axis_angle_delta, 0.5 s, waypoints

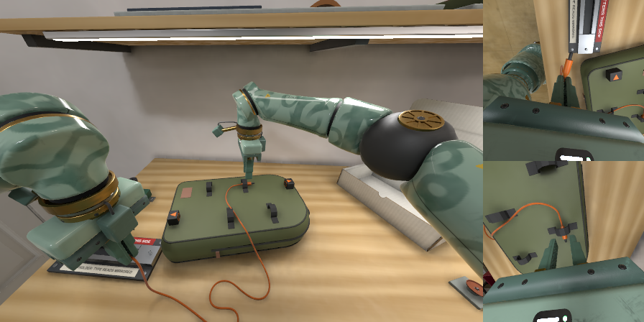R 627 -20 960, 0 1 -100, 99 15 0, 24. L 368 195 977, 0 0 -100, 94 -34 0, 2. Base. Head 0 32. Camera 219 0 1255, 85 0 -53, 0 -100 0

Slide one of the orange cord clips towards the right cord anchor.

right position: 0.1 -0.5 0.0; rotation: -0.73 0.68 0.05 0.1
left position: 0.0 0.0 0.0; gripper: 0.0
base: 0.0 0.0 0.0
